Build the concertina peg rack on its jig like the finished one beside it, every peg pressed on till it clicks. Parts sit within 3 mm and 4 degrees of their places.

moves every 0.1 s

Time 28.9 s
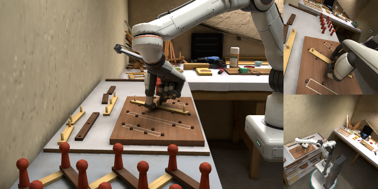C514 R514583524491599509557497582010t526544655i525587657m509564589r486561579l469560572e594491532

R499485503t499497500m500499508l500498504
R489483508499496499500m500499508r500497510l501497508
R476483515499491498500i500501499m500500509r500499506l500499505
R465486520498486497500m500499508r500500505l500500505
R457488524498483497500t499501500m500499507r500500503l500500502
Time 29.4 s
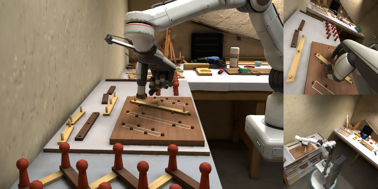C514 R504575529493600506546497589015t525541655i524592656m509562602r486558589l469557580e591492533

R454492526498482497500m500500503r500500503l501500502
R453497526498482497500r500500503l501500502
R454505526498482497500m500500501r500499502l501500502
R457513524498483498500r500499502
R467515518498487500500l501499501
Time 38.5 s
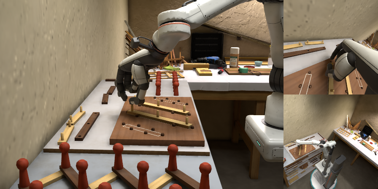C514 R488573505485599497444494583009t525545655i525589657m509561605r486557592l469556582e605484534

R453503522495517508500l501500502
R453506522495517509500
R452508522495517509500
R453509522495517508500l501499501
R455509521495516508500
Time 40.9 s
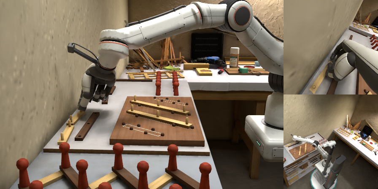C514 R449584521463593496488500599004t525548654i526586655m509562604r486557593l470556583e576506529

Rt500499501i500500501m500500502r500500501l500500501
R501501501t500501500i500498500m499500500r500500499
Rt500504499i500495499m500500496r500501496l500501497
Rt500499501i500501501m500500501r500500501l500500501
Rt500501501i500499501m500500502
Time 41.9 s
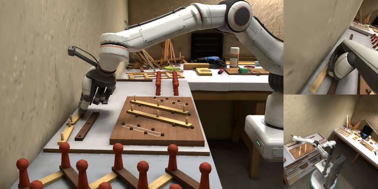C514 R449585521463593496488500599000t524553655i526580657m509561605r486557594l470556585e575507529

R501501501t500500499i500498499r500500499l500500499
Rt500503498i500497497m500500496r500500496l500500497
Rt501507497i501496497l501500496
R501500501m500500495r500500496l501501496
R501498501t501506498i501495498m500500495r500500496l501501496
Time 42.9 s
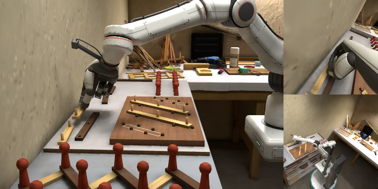C514 R452579518463593493482500598000t524554654i526578656m509562594r486558584l470558576e580502530

R526478477501483501500i501494497m500501496l500501497
R528478475501483500500
R528479473500482500500m500501497r500502498l500501498
R527482474500482500500
R527487475500482500500
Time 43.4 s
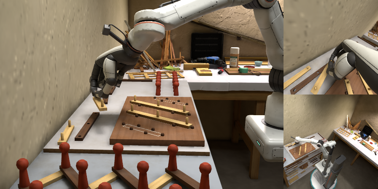C514 R466568504466592483451498587000t524554654i526578656m509563589r486560580l469559573e598488534

R528496475500482500500m500501500r499502499
R528505475500482500500
R527511474500482500500
R526513475500482501500
R527514475500482500500
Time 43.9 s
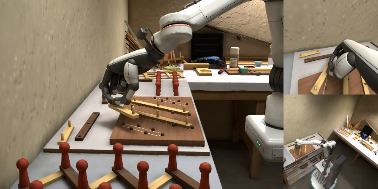C514 R481571489472593474425496565000t524554654i526578656m509564589r485561580l469559572e611481537

R526512476500483500500
R521510481500486500500
R514507488500491500500
R507502494499495500500
hold
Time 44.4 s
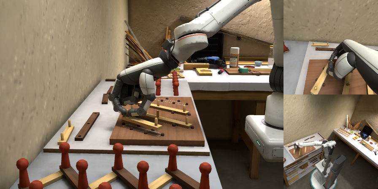C514 R490576479478593469412495548000t524554654i526578656m509564589r485561580l469559572e616479539

hold
hold
hold
hold
R501500502
hold
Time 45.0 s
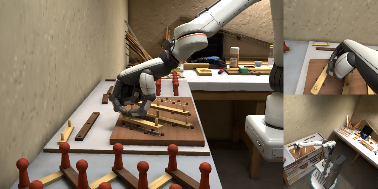C514 R490577479478593469412495547000t524554654i526578656m509564589r485561580l469559572e616479539

hold
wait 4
R501503501499500499500
R501507501498500498500
R500508502498500498500
R500506502
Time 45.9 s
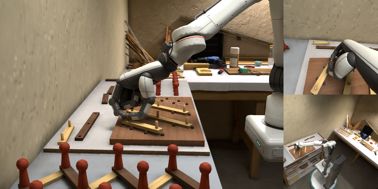C514 R490580479481592467412499548000t524554654i526578656m509564589r485561580l469559572e614480539

R501505501
R501505501
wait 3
R501501501t501505498i500496498
Rt500502499i500499499
R501500501t500499500i500501500
Rt500498500i500501500
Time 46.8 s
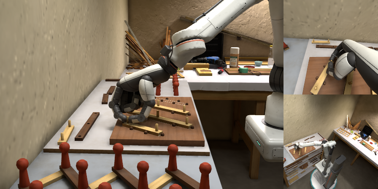C514 R491582479481592467412499548000t524553654i526579656m509564589r485561580l469559572e614480538

R501499501t500498500i500502500
R501497501t500497500i500502500
R501491501t500494500i499507500m500499502r500499502l500499502
R499485501500501500500t500494500i499507500m500499508r500500505
R492482502500505500500i499506500m500497511r500497508l501497507
R484483503500508500500m500498510r500499504l501499504
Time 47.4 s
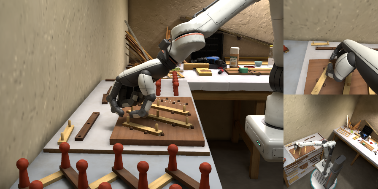C514 R489577479479592468414499550007t524546654i525587656m509562596r485560584l468558575e614480538

R477486504500512500500t500499501m500500508r501496506l501498507
R471488505500516500500m500500503r500498507l501499506
R468490504500518500500m500501503
R468491504500518500500m500501502r500500503
R467493505500518500500r500500501l501500501
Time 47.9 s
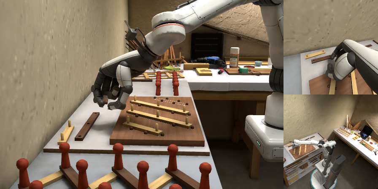C514 R473571482472593474431500573009t524545655i525588656m509562604r486557593l469556584e602487531

R468496505500517500500
R467500504500517500500
R467505504500517500500
R469513504501517501500
R471519504501516501500
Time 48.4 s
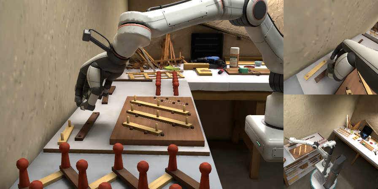C514 R455573484467593484458500591009t524545655i525588656m509562605r486557593l470556584e582504520

R476520503500513501500
R483516503500509501500
R492508501500504501500
hold
hold
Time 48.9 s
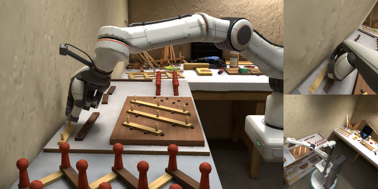C514 R447580485465593490472500596009t524545655i525588656m509562605r486557593l470556584e572520514

R501498501
hold
hold
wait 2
R501504500t500501500
R501510500499501500500t500504499i500497499m500500499r500501499l500500499
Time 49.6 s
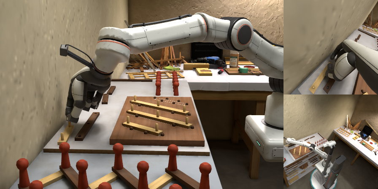C514 R447581485464593489472500596008t524546655i525588656m509562605r486557593l470556584e572520515

R501512500t500502500i500498500m500500501r500500501l500500501
R501509501500500500500t500503499i500497499m499500500r500501500l500500499
R501504501t501506498i501494498m500500496r500501496l500501497
Rt500500499i500499500m499500500r500501500l501500500
Rt500498501i500501501m500500502r500500501
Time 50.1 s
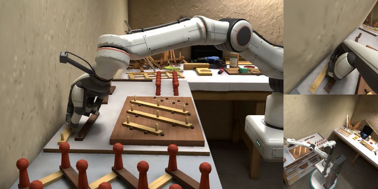C514 R447585485465593489472500596001t525550653i526584655m509562603r486558592l470556583e572521514

R501499501m500500503l500500502
Rt500501501i500498501l500500501
Rt500505500i500495500
R501500501t500506500
Ri501495500
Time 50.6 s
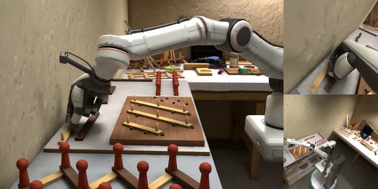C514 R446585485465593489472500596000t524553655i526582657m509562605r486557594l470556585e572521514

R501500501t500503500i501495500
R501500501t500503500i501495500
Rt500499499i500499499
R502501501t500502498i500498498m500500498r500500498l500500498
Rt501504497i501495497m500500495r500500496l501500496
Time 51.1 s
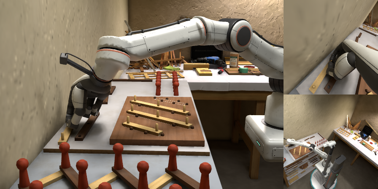C514 R447586485465593489472500596000t525553654i526579656m509562604r486557593l470556584e572521514

Rt501506497i501495497r500500496l501501496
R501498500i501495498m500500495r500500496l501501496
R501489501m500500496r500500496l501501496
R502480502m500500496r500501496
R509476510500497501500m500500496r500501496l500501497
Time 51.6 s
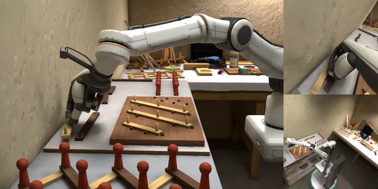C514 R447581485465593489471500596000t525554653i527578656m509562597r486558586l470557577e572520514

R518480518500494500500m500500496r500501496l500501497
R525483525500492500500m500500496r500501496l500501497
R528486527500492500500m500500496r499501496l500501497
R530487530500491500500
R534486533501489500500i501495498m500501497r499502498l500501498
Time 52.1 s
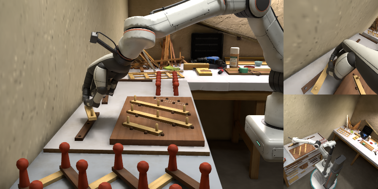C514 R461573499466592484456500590000t525554653i527578656m509562591r486559581l469559573e589495527

R536486535501489500500
R538486536501489500500
R537488536501489499500
R537491537501488499500
R537493538501488500500
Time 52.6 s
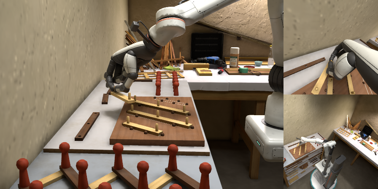C514 R481567518469592478437498577000t525554653i527578656m509563589r485560580l469559572e614479544

R537494537501489500500
R537497536501489499500
R538500537501488499500
R537503537500488500500
R536507537500489500500
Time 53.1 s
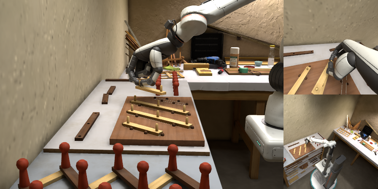C514 R501567537474592472421497561000t525554653i527578656m509563589r485560580l469559572e640475554

R532510533501490500500
R527512526501491500500
R523513522501493499500
R520513520501494499500
R517512517501494499500
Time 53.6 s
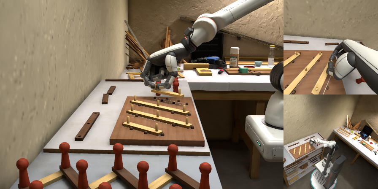C514 R514574550478593469413496549000t525554653i527578656m509563589r485560580l469559572e653476553

R512510513500496499500
R506506507
R502501502
R501500500501500500500
hold
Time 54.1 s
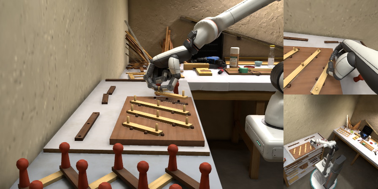C514 R517577553479593469411496546000t525554653i527578656m509563589r485560580l469559572e654477552

hold
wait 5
R500500500
Rt502505499i500494497m500501500r500501499
hold
R500499500
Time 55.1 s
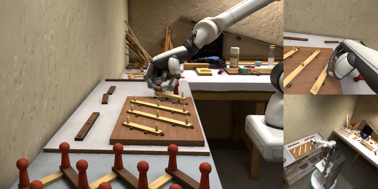C514 R517577552479593469412496546000t525554654i526578656m509564589r486561580l469559572e654476552

hold
hold
hold
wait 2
R500503501498498500500
R500505502497497499500
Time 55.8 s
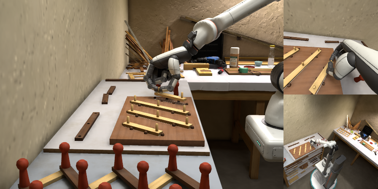C514 R517578552480592467411497545000t525554654i526578656m509564589r486561579l469559572e654476552

R500505502497498499500
R500504501498498499500
R500506501
R500506501
R500506500
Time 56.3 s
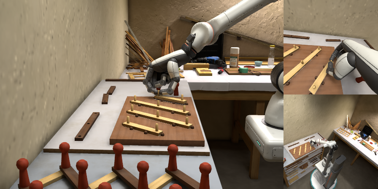C514 R516580553482592465410499543000t525554654i526578656m509564589r486561579l469559572e650476552

R501506500
hold
hold
hold
R500502501t501505498i501496498
Rt500502499i500499499
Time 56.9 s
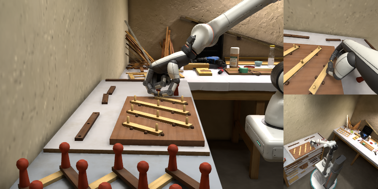C514 R516582553482592465410499543000t526554654i526578656m509564589r486561579l469559572e649476552

R500501500t500499500i500501500
R500500500t500499500i500501500
R500499500t500498500i500502500
R500497500t500498500i500503500
R500488500t500494500i499507500m500499502r500499502l500499502
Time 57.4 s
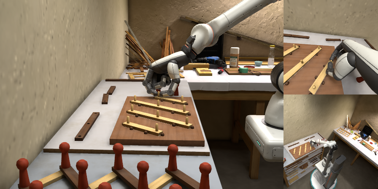C514 R516581553482592465410499543000t526551654i526580656m509564589r486561579l469559572e650476552

R499480502500499500500t499489500i498511500m500499508
R492480509502498499500t499491500m500497511r500497508l501497507
R482486517504496498500m500498510r500498506l501498504
R471492527506493498500i500502501m500500508l501498508
R465497534508492498500r500500503
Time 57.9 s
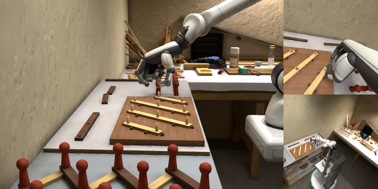C514 R509574560486594469407499537014t524541654i524591656m509561602r486558587l469556579e644475553

R462500536508492498500m500501503r500500503l501499506
R461501536509492498500m499500502r500500503l501500503
R461503536509492498500r500500503
R462505536509492499500r500500503
R462508536509492499500
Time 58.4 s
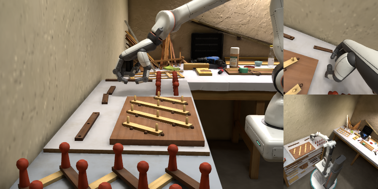C514 R488575580496598483402499521014t524541654i525592657m508561605r486558592l470556584e618478560

R462510536509492499500r500499502
R463512534509492499500
R465512533509493500500
R473510526507494500500
R482506518505496500500
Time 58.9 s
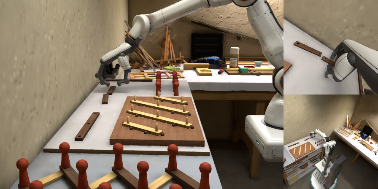C514 R470582598501600497400502506014t524541654i525592657m508561605r486557594l470556584e596488570

R490503510503498501500
hold
hold
hold
hold
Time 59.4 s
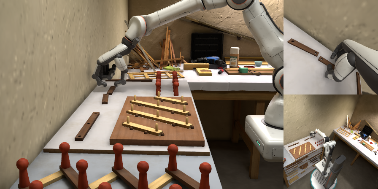C514 R467583601501600499400501504014t524541654i525592657m508561605r486557594l470556584e593490571

hold
hold
hold
hold
hold
R501498499
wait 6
R502503501501501500500
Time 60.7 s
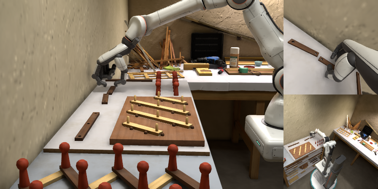C514 R467582601501600499400501504014t524541654i525592657m508561605r486557594l470556584e593489571

R502508502501501501500
R502510501
R502508500
R501504500
hold
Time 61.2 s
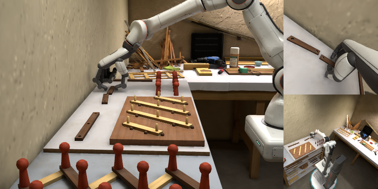C514 R467587601500600500400500505014t524541654i525592657m508561605r486557594l470556584e593490571

R501499500
hold
Rt500503501i500497500
Rt500505501i500495500
R501500500i500494499
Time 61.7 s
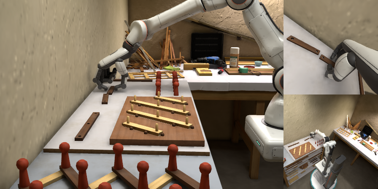C514 R467587601500600500400500505011t524543655i525590657m508561605r486557594l470556584e593490571

Rt500503500i501494500
R501501500t500502500i501494500
Rt500502500
Rt500503500i500494500
R501501500t500501498i500497498
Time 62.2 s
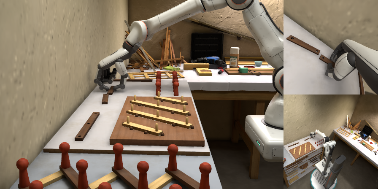C514 R467587601500600500400500505005t525547656i525584658m508561605r486557594l470556584e593490571

Rt500502498i500496497m500500497r500501497l500500498
Rm501500496r500501496l500500497
R501499500l501500496
R501491500t501504498m500500496r500501496l501501497
R502482498t501506498i501494498m500500496l501501497
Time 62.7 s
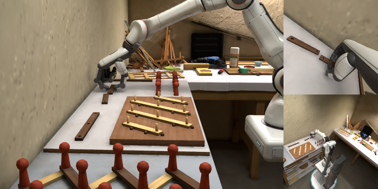C514 R467585601500600500400500505005t525546654i525583656m509561600r486558589l470556580e593490571

R507478490500504500500r500501497l500501497
R513481481500509500500t500507498i501493498m500501497r500501497
R518484472500513500500t500508497i501492497m500501497r499501497l500501498
R521485467500516500500
R523487464500517500500t501510496i502491496m500500497r499501498l500501498
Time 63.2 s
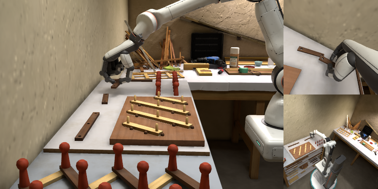C514 R476576588499600500404499527005t524546655i525583657m509562595r486559585l469558577e604483563

R523488464500517500500
R524490464500518499500t502511496i502490495m500501497r500501497l501500498
R524492463500518499500
R524494462500518499500t502512495i502488494m500501498r500501497l501501498
R524496463500518499500
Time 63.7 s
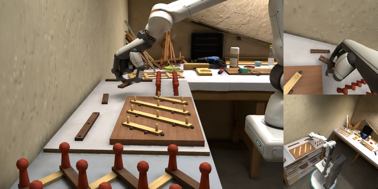C514 R488572569498600500418499558006t524546655i526583657m509564592r486560581l469559574e617478555

R525498463500518499500t501513494m500500498r500501498l500501498
R525499463500517498500
R524500463499517498500
R524500463499518499500
R520501470500515499500
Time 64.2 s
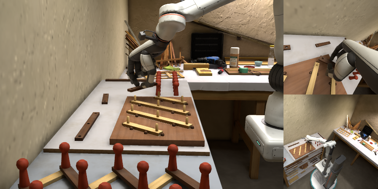C514 R501572549497600500442498581006t524546655i526583657m509563590r486561580l469559573e622477550

R515502479500510498500
R508503489499505498500
R503501496
hold
hold
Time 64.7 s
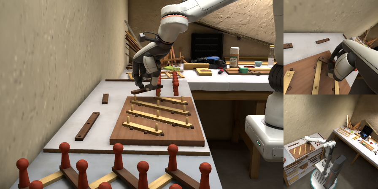C514 R504573545498600500447499585006t524546655i526583657m509563590r486561580l469559573e621477549

hold
hold
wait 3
R501501501499502501500
R501503501498504503500
R501504501497504504500
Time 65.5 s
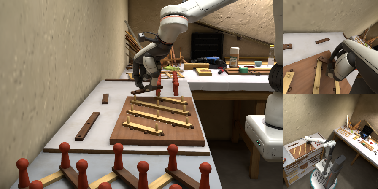C514 R504573545497600498450500586006t524546655i526583657m509563590r486561580l469559573e621477549

R502504501498503504500
R502508501499502502500
R501512501
R501514501
R501513501
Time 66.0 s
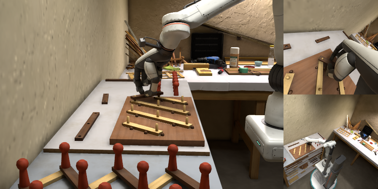C514 R504579545493600496452500588006t524546655i526583657m509563590r486561580l469559573e620477548

R501507500
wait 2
R501501501t502510496i501491495m500500499
R500502501t500503499i500497499
R501501501t500499500i500501500m500500501
R501500501m500500501
Rt500498500i500503500
R501498500t500497500i500503500
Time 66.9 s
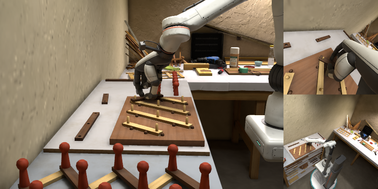C514 R504581545493600496452500588007t524545655i526584657m509563590r486561580l469559573e620477548

R501492500t500493501i499507500m500499502r500499502l500499502
R500486502t500495500i499507500m500499508r500498506l500500504
R498485512500502500500t500498500m500500508r500498505l501497507
R496487524500504500500t500501499i499502499m500500509r500496506l501499504
R493492538500505499500m500499508r500498507l502496505
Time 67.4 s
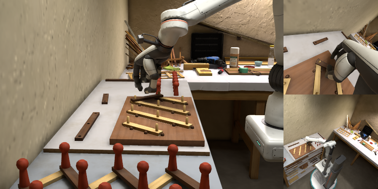C514 R503575550493600497455500589016t524540655i525592657m509563599r486558586l469557579e621477549

R491497548500507499500r500499506l501498504
R489500552500508499500m499500503r500501505l501498504
R489500552501508499500m499500502
R490499551501508500500l500501502
R490499551501508500500m500500501r500500501
